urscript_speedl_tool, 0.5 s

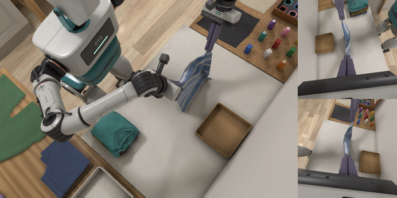R 29 834 364, 39 85 34, 77 -10 -63, 2. L 158 833 521, -20 90 -39, -77 11 63, 2. Base. Camera 1065, -9 93 35, 100 10 0

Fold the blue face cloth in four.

speedl(in_tool([0.011, 0.034, -0.048, -0.05, -0.03, -0.02]), a=5) # right
rq_move(251) # right
speedl(in_tool([0.033, -0.034, -0.037, 0.05, -0.01, 0.03]), a=5) # left
rq_move(250) # left
set_base([0.000, 0.000, 0.000])
